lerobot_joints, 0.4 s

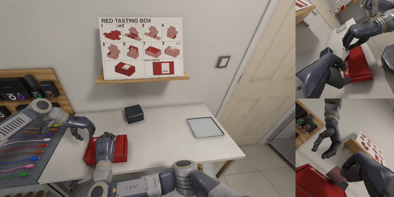R joints -17 44 -82 74 -52 -88 91, 505 153 966, 85 -2 -53, 53 9 84, 0, tips 15 42 124, 20 53 125, 4 53 125, -13 49 121, -28 51 109. L joints 55 84 -91 68 120 -73 -66, 530 259 965, -7 -2 -100, -28 96 0, 25, tips 15 -26 125, 21 -67 126, 4 -67 126, -12 -68 122, -27 -70 110. Torso joints 599. Base. Head -7 36. Camera 121 -8 1476, 81 -10 -58, -12 -99 0
{"right_j1.pos": -16.6, "right_j2.pos": 43.6, "right_j3.pos": -82.1, "right_j4.pos": 74.4, "right_j5.pos": -51.6, "right_j6.pos": -88.3, "right_j7.pos": 91.4, "right_grip.pos": 0, "right_thumb_x.pos": 14.9, "right_thumb_y.pos": 42.1, "right_thumb_z.pos": 123.9, "right_index_x.pos": 20.4, "right_index_y.pos": 53.4, "right_index_z.pos": 124.9, "right_middle_x.pos": 4.0, "right_middle_y.pos": 52.8, "right_middle_z.pos": 124.9, "right_ring_x.pos": -12.9, "right_ring_y.pos": 48.7, "right_ring_z.pos": 121.5, "right_little_x.pos": -27.8, "right_little_y.pos": 51.1, "right_little_z.pos": 108.8, "left_j1.pos": 54.5, "left_j2.pos": 83.7, "left_j3.pos": -90.9, "left_j4.pos": 67.7, "left_j5.pos": 119.9, "left_j6.pos": -72.9, "left_j7.pos": -65.6, "left_grip.pos": 26, "left_thumb_x.pos": 15.0, "left_thumb_y.pos": -26.5, "left_thumb_z.pos": 124.7, "left_index_x.pos": 21.0, "left_index_y.pos": -66.7, "left_index_z.pos": 126.0, "left_middle_x.pos": 4.0, "left_middle_y.pos": -67.1, "left_middle_z.pos": 125.6, "left_ring_x.pos": -12.5, "left_ring_y.pos": -67.5, "left_ring_z.pos": 121.6, "left_little_x.pos": -27.2, "left_little_y.pos": -69.6, "left_little_z.pos": 109.6, "t1.pos": 598.8, "forward.pos": 0.0, "left.pos": 0.0, "turn_left.pos": 0.0, "pan.pos": -6.9, "tilt.pos": 35.6}

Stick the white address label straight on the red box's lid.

{"right_j1.pos": -18.4, "right_j2.pos": 40.0, "right_j3.pos": -83.5, "right_j4.pos": 71.4, "right_j5.pos": -54.5, "right_j6.pos": -89.9, "right_j7.pos": 95.5, "right_grip.pos": 0, "right_thumb_x.pos": 14.9, "right_thumb_y.pos": 53.2, "right_thumb_z.pos": 119.9, "right_index_x.pos": 20.3, "right_index_y.pos": 45.5, "right_index_z.pos": 122.0, "right_middle_x.pos": 4.3, "right_middle_y.pos": 49.6, "right_middle_z.pos": 123.5, "right_ring_x.pos": -12.9, "right_ring_y.pos": 48.6, "right_ring_z.pos": 121.5, "right_little_x.pos": -27.8, "right_little_y.pos": 50.9, "right_little_z.pos": 108.7, "left_j1.pos": 54.5, "left_j2.pos": 83.7, "left_j3.pos": -90.9, "left_j4.pos": 67.6, "left_j5.pos": 119.9, "left_j6.pos": -72.9, "left_j7.pos": -65.6, "left_grip.pos": 27, "left_thumb_x.pos": 15.2, "left_thumb_y.pos": -26.5, "left_thumb_z.pos": 124.7, "left_index_x.pos": 21.0, "left_index_y.pos": -66.6, "left_index_z.pos": 125.6, "left_middle_x.pos": 4.1, "left_middle_y.pos": -67.2, "left_middle_z.pos": 125.3, "left_ring_x.pos": -12.5, "left_ring_y.pos": -67.5, "left_ring_z.pos": 121.6, "left_little_x.pos": -27.2, "left_little_y.pos": -69.5, "left_little_z.pos": 109.5, "t1.pos": 598.9, "forward.pos": -0.1, "left.pos": -0.1, "turn_left.pos": 0.0, "pan.pos": -6.9, "tilt.pos": 35.6}
